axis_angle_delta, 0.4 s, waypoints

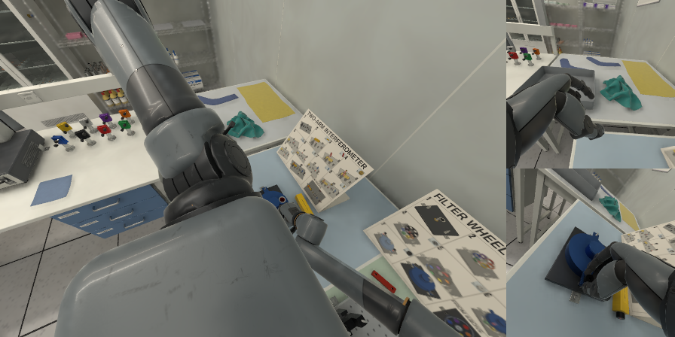R 306 252 58, -2 0 -100, 16 99 0, 12, tips 16 32 123, 25 61 124, 6 61 124, -13 40 62. L 218 646 224, 61 22 -76, 34 -94 -1, 37, tips 17 -9 124, 27 -83 125, 6 -44 75, -13 -40 66. Base. Head 66 53. Camera 81 68 759, 25 55 -79, 91 -41 0

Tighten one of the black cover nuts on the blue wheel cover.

right position: 0.2 0.1 0.0; rotation: -0.01 -0.01 -1.00 43.2; gripper: 0.0; thumb: 0.3 1.7 -0.6; index: -0.1 -0.9 -0.3; middle: 0.0 -0.7 -0.3; ring: 0.0 0.1 -0.4
left position: -0.1 0.0 0.0; rotation: 0.54 -0.77 0.33 0.1; gripper: 3.8; thumb: 0.0 0.0 0.0; index: 0.0 -0.1 0.0; middle: 0.0 0.0 0.0; ring: 0.0 -0.1 -0.1
base: 0.0 0.0 0.0
